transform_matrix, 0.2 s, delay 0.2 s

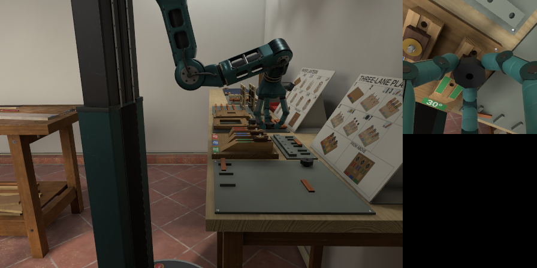R 382 123 100, 0 0 -100, 21 -98 0, 32, tips 0 -23 152, 21 12 152, -21 12 152. Base. Camera 356 -823 321, -21 94 -26, 98 21 -1
matrix: 0.978 0.209 0.003 0.382 0.209 -0.978 -0.001 0.123 0.002 0.001 -1.000 0.100; gripper: 0.032; thumb: 0.000 -0.023 0.152; index: 0.021 0.012 0.152; middle: -0.021 0.012 0.152
base: 0.000 0.000 0.000

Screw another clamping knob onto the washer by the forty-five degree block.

matrix: 0.889 0.458 -0.003 0.347 0.458 -0.889 0.004 0.182 -0.001 -0.005 -1.000 0.100; gripper: 0.017; thumb: 0.000 -0.016 0.150; index: 0.011 0.007 0.148; middle: -0.011 0.007 0.148
base: 0.000 0.000 0.001
